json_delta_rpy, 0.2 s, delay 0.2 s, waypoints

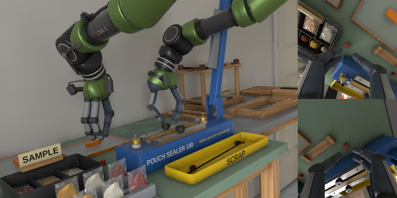R 557 -72 75, -7 -5 -100, -48 -87 8, 24, tips 0 -21 145, 12 19 147, -12 20 147. L 554 171 86, -4 7 -100, 46 -88 -8, 24, tips 0 21 145, 12 -20 146, -12 -20 146. Base. Camera -113 570 292, 75 -64 -17, -66 -75 -9

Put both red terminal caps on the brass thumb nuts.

{"right": {"position": {"x": 0.9, "y": -0.6, "z": -35.1}, "rotation": {"roll": -0.3, "pitch": -0.3, "yaw": -1.0}, "thumb": {"thumb_x": 0.0, "thumb_y": -0.1, "thumb_z": 0.0}, "index": {"index_x": 0.0, "index_y": -0.5, "index_z": 0.1}, "middle": {"middle_x": 0.0, "middle_y": -0.3, "middle_z": -0.7}}, "left": {"position": {"x": 1.0, "y": 1.4, "z": -46.5}, "rotation": {"roll": 0.3, "pitch": -0.5, "yaw": 2.7}, "thumb": {"thumb_x": 0.0, "thumb_y": 0.8, "thumb_z": -0.1}, "index": {"index_x": 0.0, "index_y": 0.1, "index_z": 0.1}, "middle": {"middle_x": 0.0, "middle_y": 0.1, "middle_z": 0.1}}, "base": {"forward": 0.3, "left": -0.1, "turn_left": 0.0}}
